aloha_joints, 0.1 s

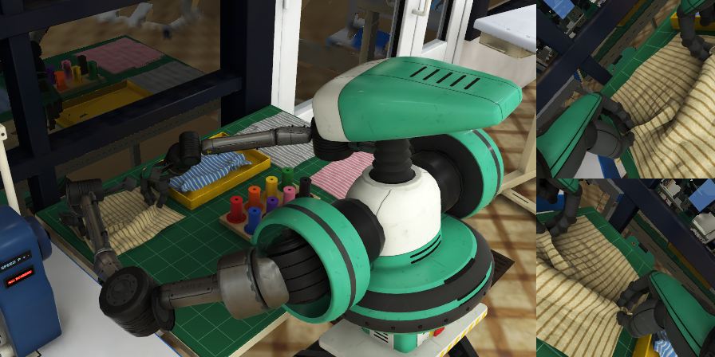R joints 91 -1 -94 48 -122 53 -132, 679 82 815, 1 0 -100, 97 23 1, 5, tips 15 38 123, 23 58 125, 6 59 125, -10 41 60, -21 40 54. L joints 66 42 -51 72 56 -58 10, 683 274 814, 1 0 -100, -98 21 -1, 4, tips 16 -39 123, 23 -58 124, 6 -57 124, -10 -43 56, -22 -42 51. Torso joints 198. Base. Camera -402 762 1764, 58 -58 -57, -69 -73 4
[1.155, 0.728, -0.890, 1.248, 0.979, -1.010, 0.166, 0.04, 0.016, -0.039, 0.123, 0.023, -0.058, 0.124, 0.006, -0.057, 0.124, -0.010, -0.043, 0.056, -0.022, -0.042, 0.051, 1.591, -0.020, -1.639, 0.845, -2.128, 0.925, -2.302, 0.05, 0.015, 0.038, 0.123, 0.023, 0.058, 0.125, 0.006, 0.059, 0.125, -0.010, 0.041, 0.060, -0.021, 0.040, 0.054, 0.198, 0.000, 0.000, 0.000]

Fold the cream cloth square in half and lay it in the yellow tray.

[1.154, 0.726, -0.891, 1.244, 0.979, -1.007, 0.164, 0.06, 0.016, -0.037, 0.124, 0.023, -0.059, 0.125, 0.006, -0.058, 0.125, -0.010, -0.042, 0.059, -0.021, -0.041, 0.054, 1.590, -0.022, -1.639, 0.840, -2.127, 0.924, -2.305, 0.08, 0.015, 0.036, 0.124, 0.024, 0.058, 0.125, 0.006, 0.058, 0.124, -0.010, 0.041, 0.062, -0.021, 0.039, 0.056, 0.198, 0.000, 0.000, 0.000]
